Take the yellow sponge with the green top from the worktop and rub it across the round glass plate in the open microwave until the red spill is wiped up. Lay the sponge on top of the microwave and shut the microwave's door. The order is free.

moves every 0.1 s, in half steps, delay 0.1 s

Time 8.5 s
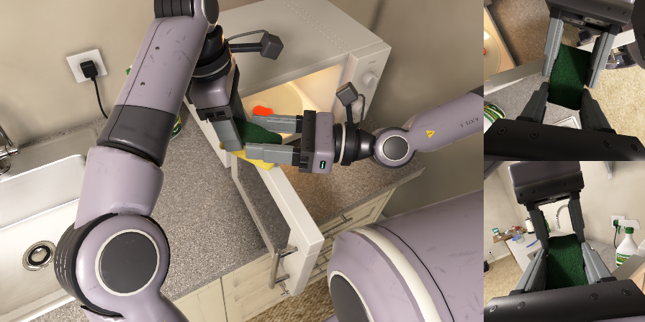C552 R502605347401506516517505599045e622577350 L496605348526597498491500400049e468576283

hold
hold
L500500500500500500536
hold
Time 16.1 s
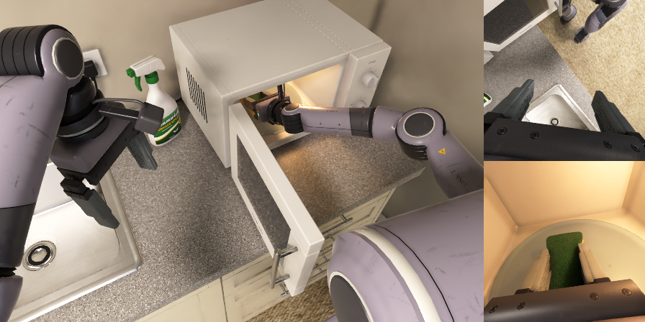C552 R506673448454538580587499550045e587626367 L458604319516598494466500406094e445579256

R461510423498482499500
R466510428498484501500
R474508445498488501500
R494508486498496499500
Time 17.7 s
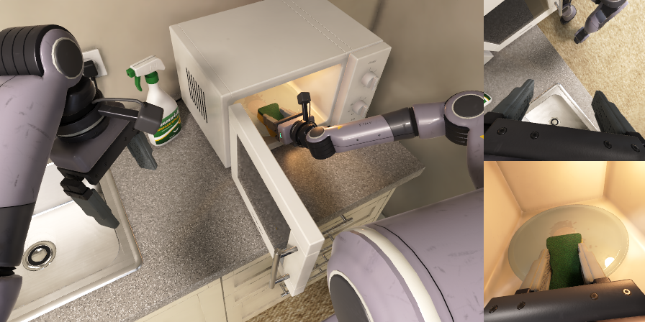C552 R522671426457539581588500547045e607618370 L458604319517598494466500406094e445579256

R552488402e550482493
R546492415
R537494431
R521496460
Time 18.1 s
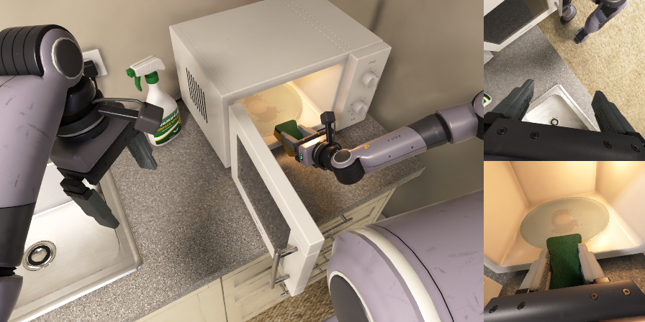C552 R531669409457539581588500547044e618614369 L458604319516598494466500406094e445579256

hold
hold
hold
R501480498
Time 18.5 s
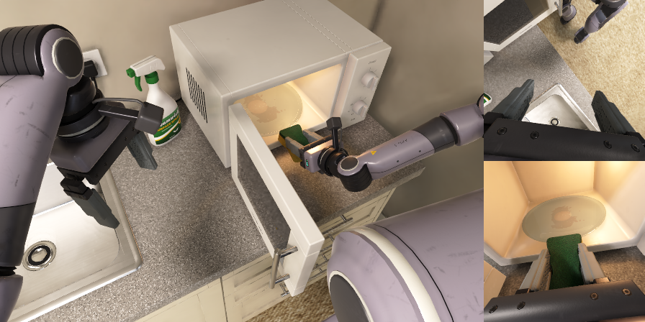C552 R534668404457539581588500547044e621614369 L458604319516598494466500406094e445579256

R501454498
R501426496
R499406496
R501396496498500499500e519440476
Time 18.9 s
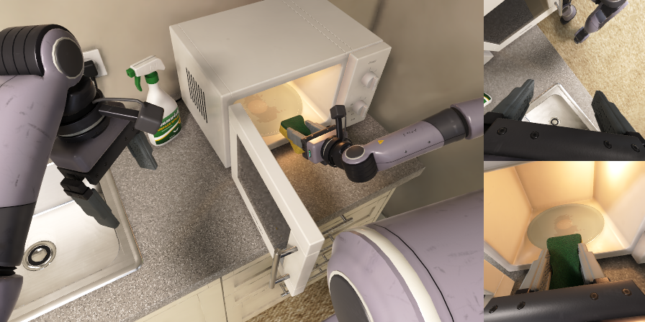C552 R534657403457539581588500547044e623609367 L458604319516598494466500406094e445579256

R500394494e516438473
R500394494
R499394496
R499396498498502499500
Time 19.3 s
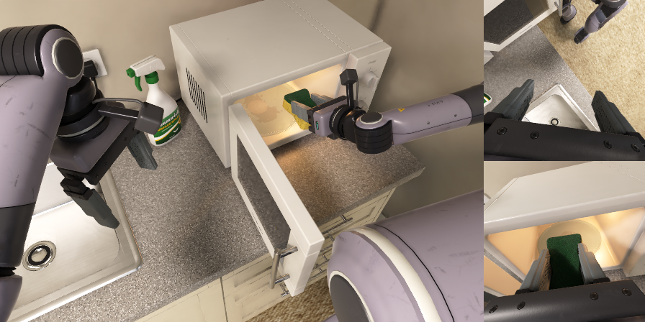C552 R534634402457540581588500547044e627597362 L458604319516598494466500406094e445579256

R496396505
R482412526
R467430551
R455464573e451490505
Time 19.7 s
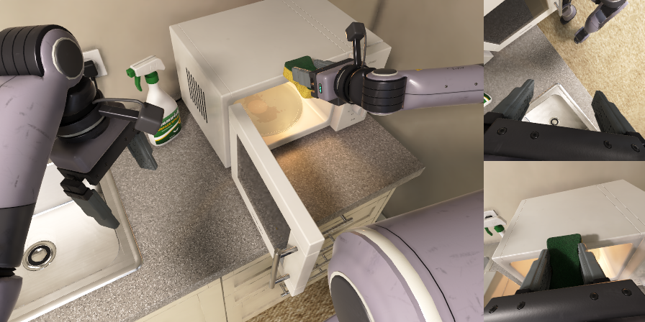C552 R532613406457540581589500547044e627589357 L458604319516598494466500406094e445579256

R450494586e441502513
R452510586
R456516579500500500500
R465522561
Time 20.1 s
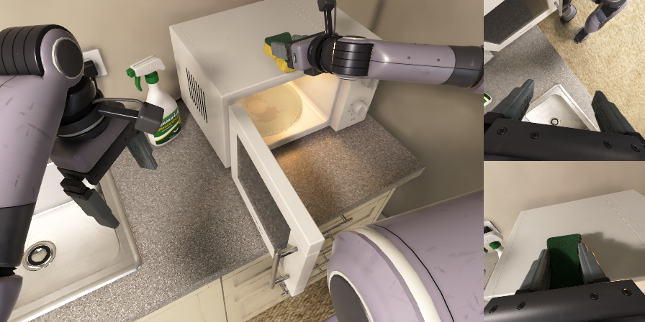C552 R521611423458541581589500546044e615589360 L458604319516598494466500406094e445579256

R475528545
R483532533
R487532524500498500540
R494520513
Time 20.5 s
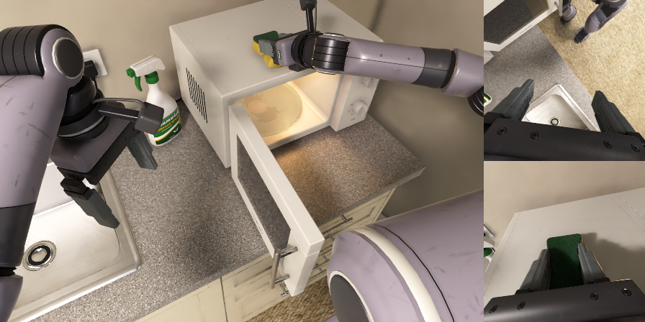C552 R516616432458541581589500546044e606594363 L458604319516598494466500406094e445579256

R499510504500500500500
hold
R499508504
hold
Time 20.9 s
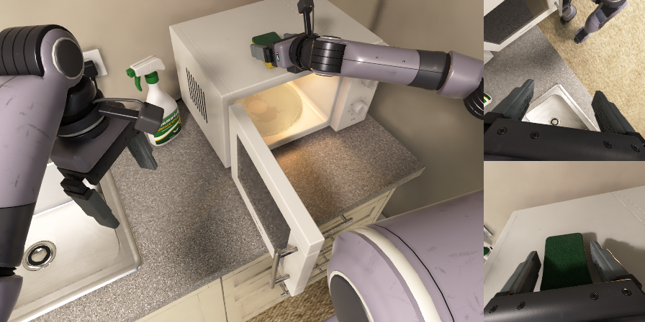C552 R515618434457541581588500547084e606595363 L458604319516598494466500406094e445579256

hold
hold
hold
R506484485
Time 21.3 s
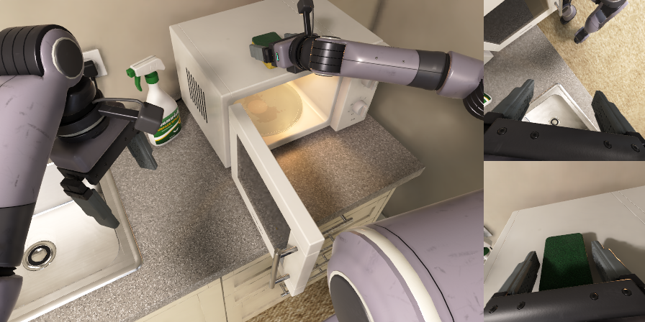C552 R515618434457541581588500547084e605595363 L458604319516598494466500406094e445579256

R513468468
R516454442499498498500
R513452421495496495460e528458474
R501470405488492491460e518458474
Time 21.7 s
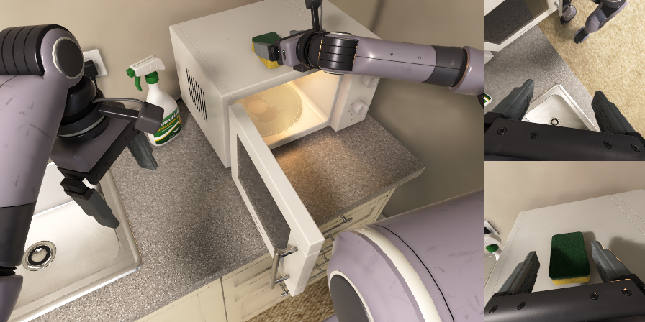C552 R518611425457542580588500548084e609592361 L458604319516598494466500406094e445579256

R489494395483490487460
R481508389482486483500
R477514388480486482460
R477514388478486482460
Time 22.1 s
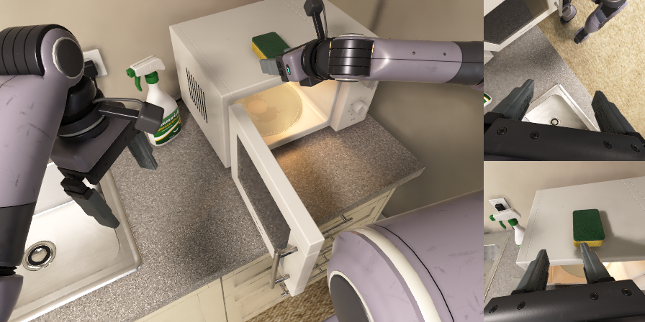C552 R516609405455553572584497554052e611584357 L458604319516598494466500406094e445579256

R476516390478486482460e476476481
R476514390479484484487e472476480
R478512390479486484500
R479514387480486482500
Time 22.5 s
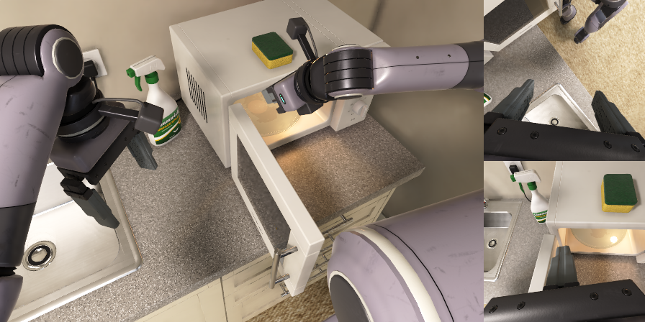C552 R511612378456570556576496565000e607579353 L458604319516598494466500406094e445579256

R479514388480486482500
R479512388479484484500e458486480
R479512388479484484500e456486478
R481512389479486484500e451490476
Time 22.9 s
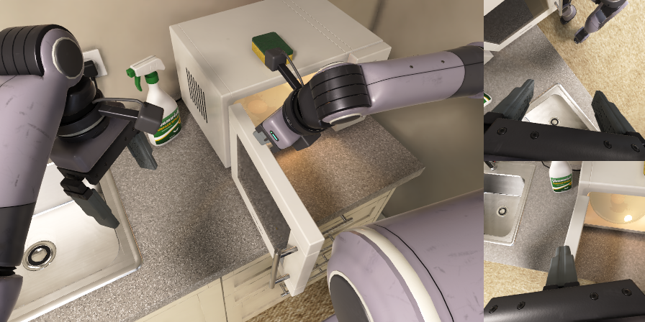C552 R506615354461583540568497573000e598576349 L458604319516598494466500406094e445579256

R479516393479486484500e450496478
R485536419485490488500e459504489
R494558446490494491500e473512501
R514558481e501512513
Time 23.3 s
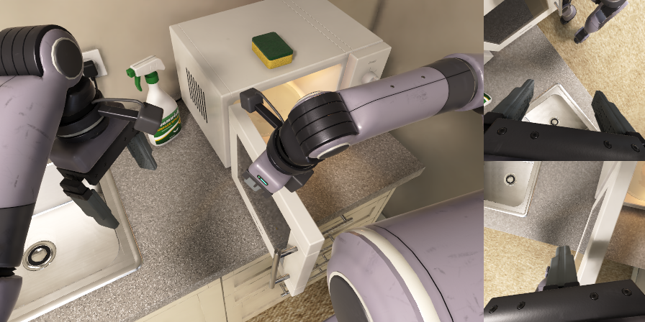C552 R503621333467591526561499579000e588575344 L458604319516598494466500406094e445579256

R532546505499500502500
R549524518501502504500
R560508523501504502500
R571500528503504503500e574500516
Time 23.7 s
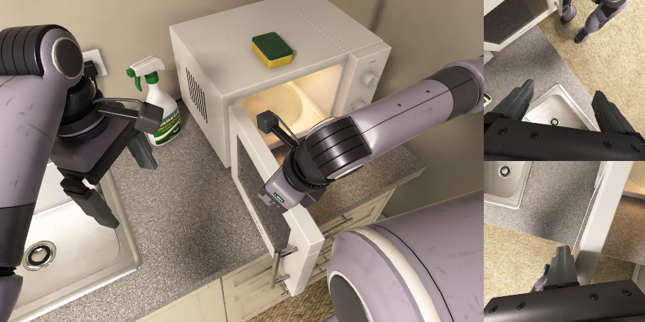C552 R509629333467591526561500579000e592577348 L458604319516598494466500406094e445579256

R578498534505506505500e588500514
R583498544506508508500e596510514
R585498552506508508500e602522513
R581500561509508506500e599530510
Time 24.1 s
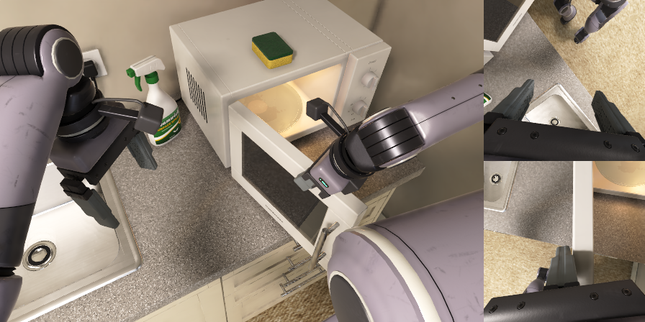C552 R527629342463588531565501576000e611578352 L458604319516598494466500406094e445579256

R579500569509510506500e598536506
R573500576508510508500e593542502
R565500582510510509500
R555500588510510509500
